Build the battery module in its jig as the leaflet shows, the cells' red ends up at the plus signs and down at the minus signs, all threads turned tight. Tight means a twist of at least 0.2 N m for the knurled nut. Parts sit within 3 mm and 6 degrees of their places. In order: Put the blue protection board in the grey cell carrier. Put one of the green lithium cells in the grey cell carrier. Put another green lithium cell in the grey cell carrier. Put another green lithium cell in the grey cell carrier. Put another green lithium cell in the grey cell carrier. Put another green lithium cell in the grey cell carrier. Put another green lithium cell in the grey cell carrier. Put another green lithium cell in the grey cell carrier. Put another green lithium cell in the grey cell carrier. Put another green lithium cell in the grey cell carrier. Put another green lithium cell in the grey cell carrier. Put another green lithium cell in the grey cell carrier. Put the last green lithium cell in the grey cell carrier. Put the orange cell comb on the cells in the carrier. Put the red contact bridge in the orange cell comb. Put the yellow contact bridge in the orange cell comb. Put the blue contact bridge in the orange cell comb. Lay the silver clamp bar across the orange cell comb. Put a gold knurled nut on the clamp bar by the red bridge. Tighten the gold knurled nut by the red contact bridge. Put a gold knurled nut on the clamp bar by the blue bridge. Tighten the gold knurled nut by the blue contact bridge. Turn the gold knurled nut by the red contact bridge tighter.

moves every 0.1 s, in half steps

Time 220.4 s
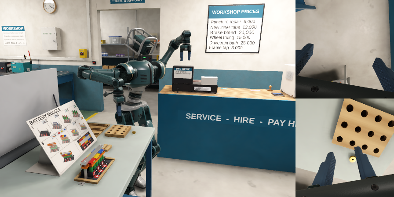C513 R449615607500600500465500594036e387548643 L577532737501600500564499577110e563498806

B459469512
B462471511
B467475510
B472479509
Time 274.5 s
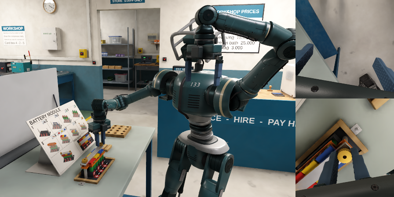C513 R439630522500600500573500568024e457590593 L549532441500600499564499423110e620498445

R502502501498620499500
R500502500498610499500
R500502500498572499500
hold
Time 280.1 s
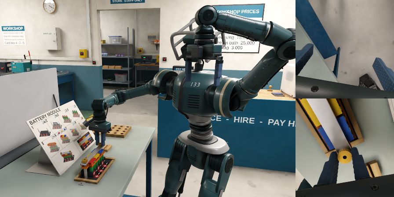C513 R439631522500600500414500551024e454582595 L549532441500600499564499423110e621498445

R502500501499622497500
R502500501499622497500
R502500501499622497500
R502500501499622497500
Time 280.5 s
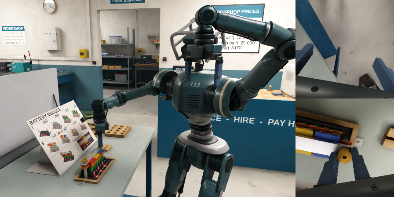C513 R439631522500600500488500599024e455584595 L549532441500600499564499423110e621498445

R502500501498622499500
R502500501498620499500
R502500501498620499500
R502500501498620499500
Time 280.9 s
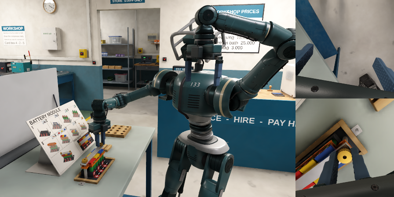C513 R439631522499600501569500572024e456588594 L549532441500600499564499423110e621498445

R500500500498620499500
R500500500498622499500
R500500500498594499500
R500500500498546499500
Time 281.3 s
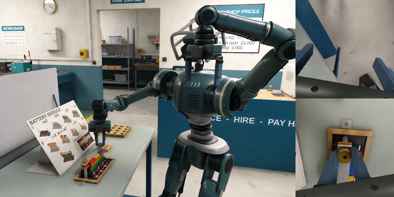C513 R439631522500600501600500505024e457591593 L549532441500600499564499423110e621498445

hold
hold
R500500500500500500510
R500500500500500500509
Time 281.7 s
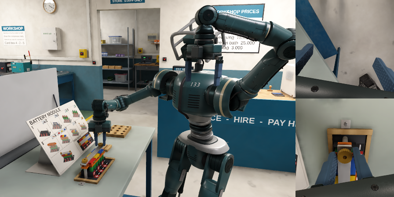C513 R439631522500600501600500503034e457591593 L549532441500600499564499423110e621498445

hold
hold
R500500500500492500500
R500500500500454500500
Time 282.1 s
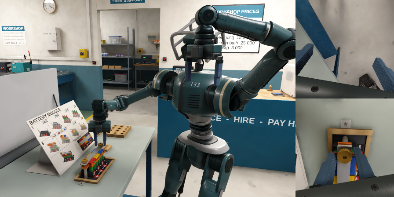C513 R439631522500600500600500510033e457591593 L549532441500600499564499423110e621498445

R500500500500412500500
R500500500500392500500
R500498500500388500500
R500500500501388503500
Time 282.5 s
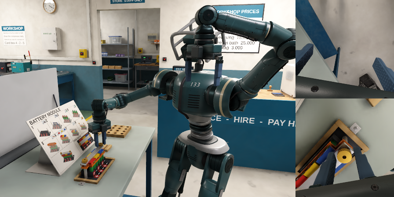C513 R439631522500600500563500578033e456588594 L549532441500600499564499423110e621498445

R500500500501388503500
R500500500502388501500
R500500500500388500500
R500500500500388500500
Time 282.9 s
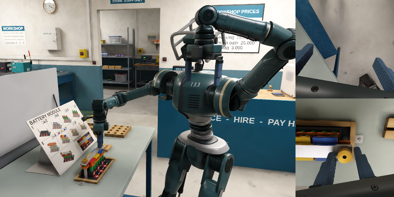C513 R439631522500600500485500599033e455585595 L549532441500600499564499423110e621498445

R500500500499386502500
R500500500499388502500
R500500500502388501500
R500498500502388501500
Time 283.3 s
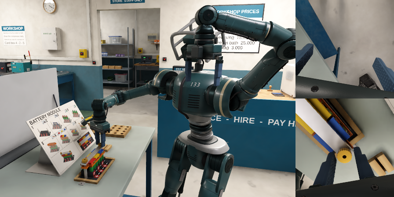C513 R439631522500600500417500555033e454582595 L549532441500600499564499423110e621498445

R500500500502388501500
R500500500500388500500
R500500500500388500500
R500500500499388502500
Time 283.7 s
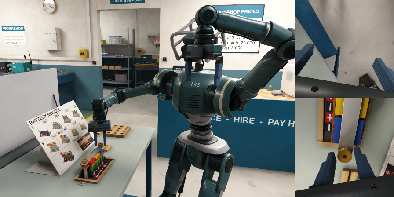C513 R439631522500600500403500476033e453580595 L549532441500600499564499423110e621498445

R500500500499390502500
R500500500502388501500
R500500500502388501500
R500500500500386500500
